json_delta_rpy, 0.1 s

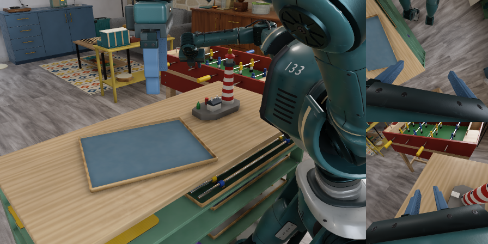R 334 -748 199, -13 -73 -68, -99 16 1, 31. L 383 163 452, 0 0 -100, 0 100 0, 110. Base. Camera 310 679 622, 5 -89 -45, -100 -5 -1

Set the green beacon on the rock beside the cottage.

{"right": {"position": {"x": 2.3, "y": -8.1, "z": -0.6}, "rotation": {"roll": -2.1, "pitch": 0.4, "yaw": -5.2}}}
